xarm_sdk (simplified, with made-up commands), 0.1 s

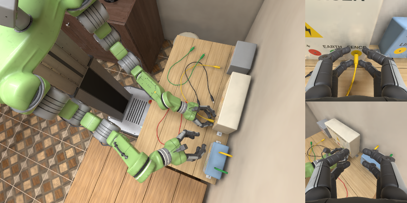R 642 -147 1111, 58 58 -58, 71 -71 0, 31, tips 18 -24 147, 18 24 146, -18 24 146, -18 -24 146. L 675 -4 917, 89 0 -46, 0 -100 -1, 27, tips 18 22 146, 18 -22 146, -18 -13 145, -18 13 145. Base. Camera 629 -198 1847, -28 20 -94, 92 34 -20
right.set_servo_cartesian([642.2, -146.7, 1111.3, -179.9, -54.9, 44.9])
right.set_gripper_position(212)
right.move_thumb(18.4, -23.6, 146.6)
right.move_index(18.4, 23.9, 146.3)
right.move_middle(-18.4, 23.9, 146.3)
right.move_ring(-18.4, -23.9, 146.3)
left.set_servo_cartesian([674.7, -4.5, 917.0, -179.2, -62.9, -1.0])
left.set_gripper_position(185)
left.move_thumb(18.4, 22.0, 146.4)
left.move_index(18.4, -21.5, 146.2)
left.move_middle(-18.4, -13.1, 144.9)
left.move_ring(-18.4, 13.3, 144.9)
base.move(0.0, 0.0, 0.0)

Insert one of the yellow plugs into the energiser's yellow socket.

right.set_servo_cartesian([642.1, -146.7, 1111.4, -179.9, -54.9, 45.0])
right.set_gripper_position(216)
right.move_thumb(18.4, -24.2, 146.8)
right.move_index(18.4, 24.2, 146.3)
right.move_middle(-18.4, 24.2, 146.3)
right.move_ring(-18.4, -24.3, 146.3)
left.set_servo_cartesian([668.3, -5.6, 915.7, -179.6, -61.4, -0.6])
left.set_gripper_position(220)
left.move_thumb(18.4, 24.1, 146.4)
left.move_index(18.4, -23.7, 146.2)
left.move_middle(-18.4, -14.0, 144.7)
left.move_ring(-18.4, 15.3, 144.9)
base.move(0.1, 0.0, 0.0)
